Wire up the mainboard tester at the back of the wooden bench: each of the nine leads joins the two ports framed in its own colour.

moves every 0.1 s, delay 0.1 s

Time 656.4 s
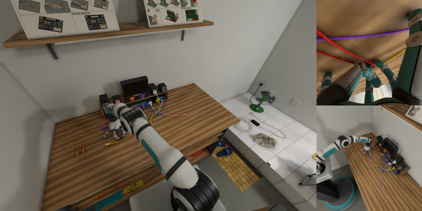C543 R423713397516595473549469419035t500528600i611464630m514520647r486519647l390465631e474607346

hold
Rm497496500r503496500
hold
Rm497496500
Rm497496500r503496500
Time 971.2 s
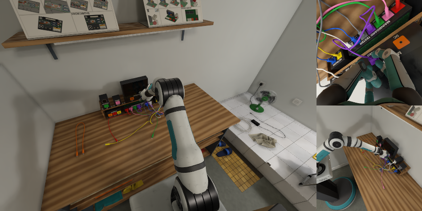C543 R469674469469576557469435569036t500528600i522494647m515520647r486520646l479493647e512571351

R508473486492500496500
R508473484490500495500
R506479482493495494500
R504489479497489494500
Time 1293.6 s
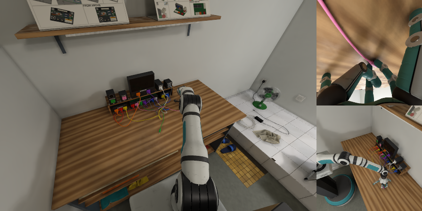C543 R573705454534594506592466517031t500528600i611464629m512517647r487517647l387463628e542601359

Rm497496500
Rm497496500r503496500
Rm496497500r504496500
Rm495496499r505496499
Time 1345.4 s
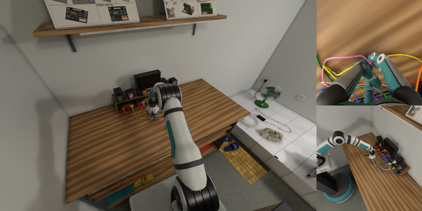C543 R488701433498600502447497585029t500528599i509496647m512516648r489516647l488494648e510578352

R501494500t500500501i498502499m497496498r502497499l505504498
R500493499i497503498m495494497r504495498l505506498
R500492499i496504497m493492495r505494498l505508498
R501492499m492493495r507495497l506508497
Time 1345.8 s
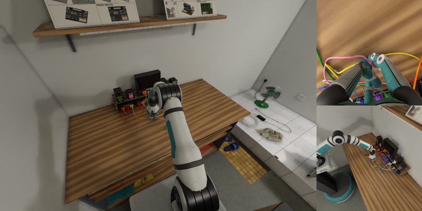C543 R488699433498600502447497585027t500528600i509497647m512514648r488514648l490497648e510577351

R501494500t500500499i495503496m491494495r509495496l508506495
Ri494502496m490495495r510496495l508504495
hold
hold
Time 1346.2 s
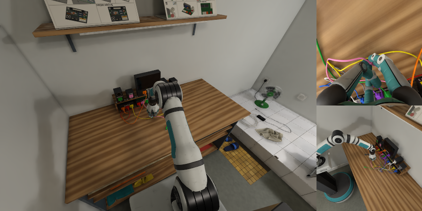C543 R488698433498600502447497585026t500528599i508498646m511512647r489513648l490499648e510576351

R500495498502500499500
R499490497503500499500
R497486497503500500500
R497483497502501501500
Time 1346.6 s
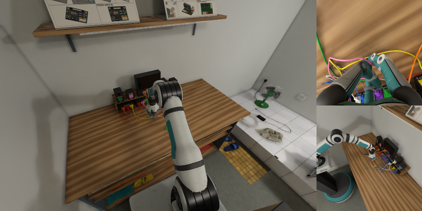C542 R493697435499600505446495584026t500528599i508498646m511512647r489513647l490499648e517575352

R495479497502502502500
R493475498503502503500
R490473498504502503500
R488471499504502503500
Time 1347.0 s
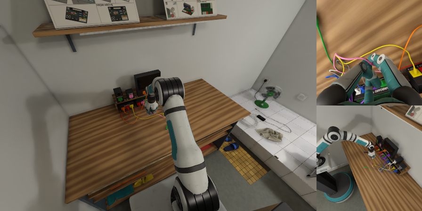C543 R485686432496600509450490586025t500528599i508498646m511512647r489513647l490499648e510567345

R486469500504502503500
R483468501504502503500
R481468503505502503500
R480468505505502503500
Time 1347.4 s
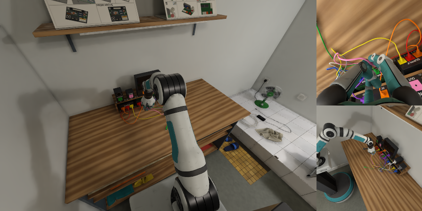C543 R478673433493598516453483587026t500528599i508498646m511512647r489513647l490499648e510560340

R478469506505503503500
R478471508505503503500
R478474510505502503500
R478476511505502503500
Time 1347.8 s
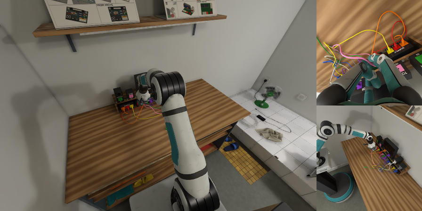C543 R468661436489597523457474587025t500528599i508498646m511512647r489513647l490499648e508556335

R479480512504502503500
R480483513504502502500
R482487513504502502500
R484490513504502502500
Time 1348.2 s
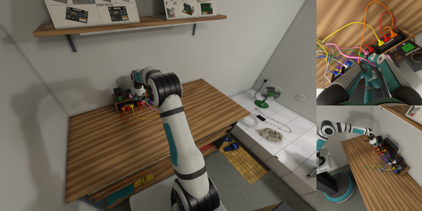C543 R459653441487595529460468586026t500528599i508498646m511512647r489513647l490499648e505557335

R486493513504501502500
R488495512503501502500
R492498509503501502500
R494498507
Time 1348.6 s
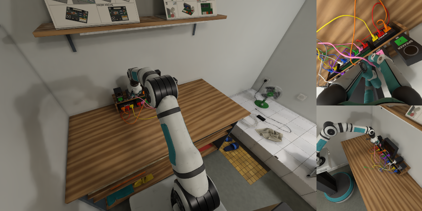C543 R453650447485593534463463585025t500528599i508498646m511512647r489513647l490499648e502561337

hold
hold
R502499500501501500500
hold
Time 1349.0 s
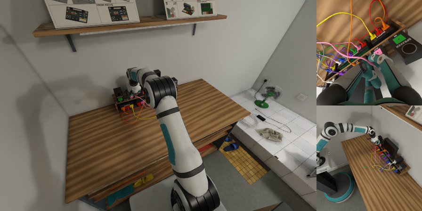C543 R451650449485592536464461585025t500528599i508498646m511512647r489513647l490499648e501562338

R501499499500500500500
hold
hold
R500504500
R499510500500500501500
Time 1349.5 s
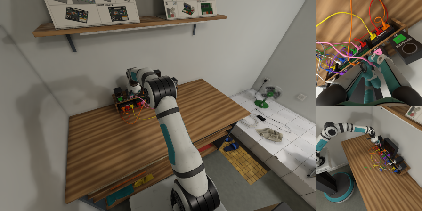C543 R451650449485592536464461585025t500528599i508498646m511512647r489513647l490499648e501562338

R498515501
R497518502
R496521502
R495520503
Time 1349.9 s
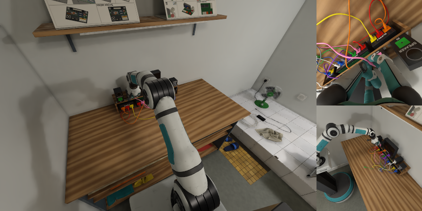C543 R449658450484592536465461585025t500528599i508498646m511512647r489513647l490499648e500565340

R495518504
R496515504500499500500
R497511504
R498507504
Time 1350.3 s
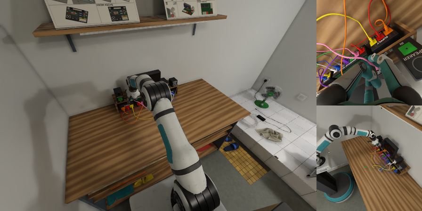C543 R447666452484592536464461585025t500528599i508498646m511512647r489513647l490499648e498571343

R498503504
R499502503
hold
hold
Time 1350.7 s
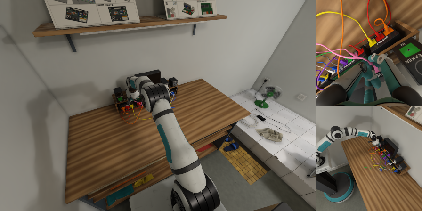C543 R446668454484592536464461585025t500528599i508498646m511512647r489513647l490499648e497574345

hold
hold
R501498501
R500498502
R500499502
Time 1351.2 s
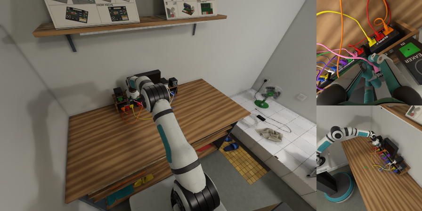C543 R446667454484592536464461585025t500528599i508498646m511512647r489513647l490499648e497574345

R500499502
R500498502
R500499502
hold
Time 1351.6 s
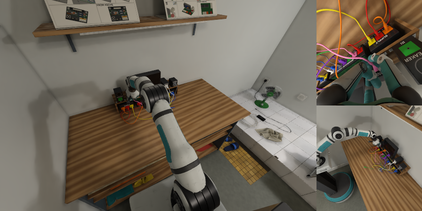C543 R445667455484592536464461585025t500528599i508498646m511512647r489513647l490499648e497576346

R501499501
hold
hold
R501498500
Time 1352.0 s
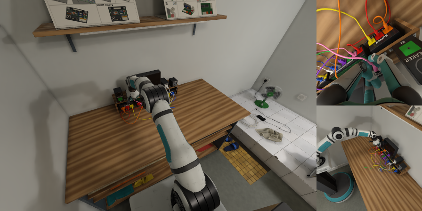C543 R445668456484592536464461585025t500528599i508497646m511512647r489513647l490499648e497576346

hold
hold
hold
R500499500
R499499499
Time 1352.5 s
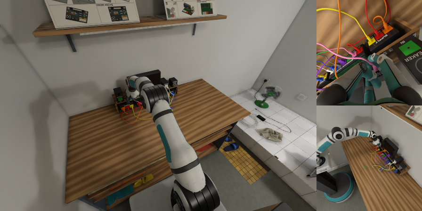C543 R445667456484592536464461585025t500528599i508497646m511512647r489513647l490499648e497576346

hold
R500500499
R501500500
hold
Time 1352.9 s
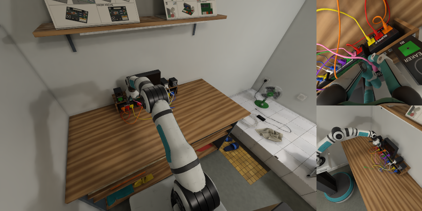C543 R444668456484592536464461585025t500528599i508497646m511512647r489513647l491499648e496577346

hold
R501499501
hold
R500499501
hold
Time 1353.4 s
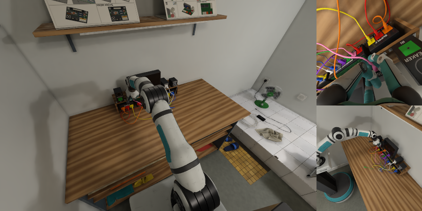C543 R445668456484592536464461585025t500528599i508497646m511512647r489513647l491499648e496577347

hold
R501499500
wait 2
R501499501t500500501i499501501l503498498
R501499502l505497496
